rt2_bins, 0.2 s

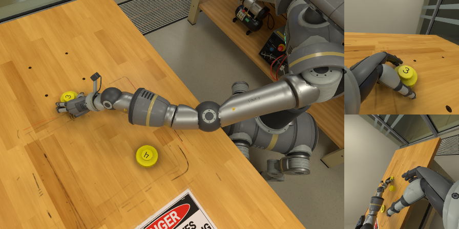R 576 -173 1107, 9 99 -6, 91 -11 -40, 81, tips 13 -10 103, 18 89 104, 3 90 105, -11 90 102, -24 88 86. L 936 278 856, 53 -50 -68, -69 -73 0, 78, tips 13 6 105, 20 -84 105, 5 -85 105, -8 -34 55, -18 -32 50. Camera 613 693 1660, -5 -48 -88, -98 -15 14

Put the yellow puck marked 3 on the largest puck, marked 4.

0 128 128 128 128 128 128 0 128 128 128 128 128 128 128 128 128 128 128 128 128 128 128 128 128 128 128 128 128 17 128 127 128 128 129 128 128 130 128 128 128 128 128 128 128
